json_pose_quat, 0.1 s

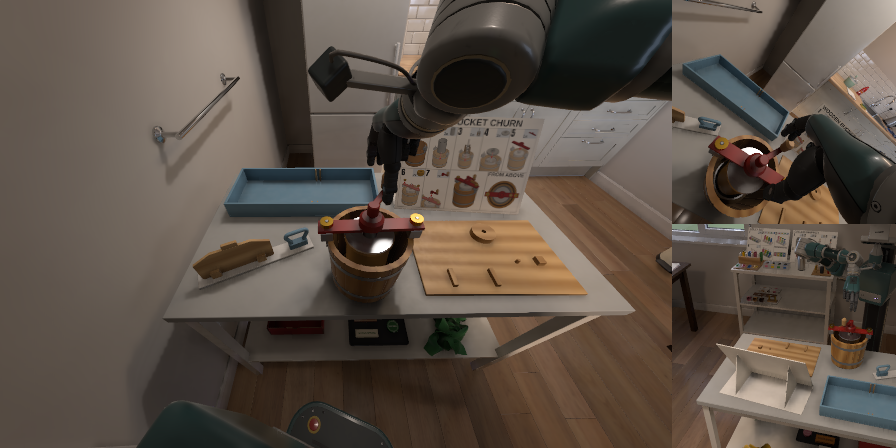R 442 61 332, 5 3 -100, 91 40 6, 80, tips 15 -1 125, 24 94 126, 6 95 125, -10 40 66, -21 39 60. Base. Camera 129 26 544, 64 23 -73, 34 -94 0
{"arm": {"position": [0.442, 0.061, 0.332], "rotation": [0.015, 0.546, 0.837, 0.027], "gripper": 0.080, "thumb": [0.015, -0.001, 0.125], "index": [0.024, 0.094, 0.126], "middle": [0.006, 0.095, 0.125], "ring": [-0.010, 0.040, 0.066], "little": [-0.021, 0.039, 0.060]}, "base": [0.000, 0.000, 0.000]}

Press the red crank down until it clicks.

{"arm": {"position": [0.407, 0.039, 0.360], "rotation": [0.034, 0.545, 0.835, 0.067], "middle": [0.006, 0.095, 0.126]}}
